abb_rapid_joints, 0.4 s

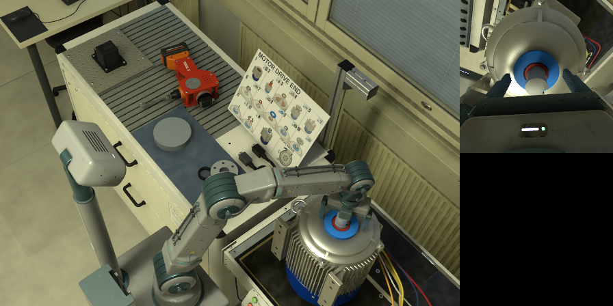R joints 24 16 -3 84 1 80 -59, 504 -218 375, 0 0 -100, 53 -85 0, 110. Torso joints 597. Base. Camera -273 -620 1798, 38 45 -81, 78 -63 2
MoveAbsJ [23.8,16.4,-3.1,83.6,0.7,80.0,-58.6], vmax, fine, tool0;
g_MoveTo 109.6;
Set_torso [597.4];
Set_base [0.0,0.0,0.0];

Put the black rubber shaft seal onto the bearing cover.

MoveAbsJ [22.0,16.3,-2.5,74.8,0.5,88.9,-55.7], vmax, fine, tool0;
Set_base [-0.1,0.0,0.0];
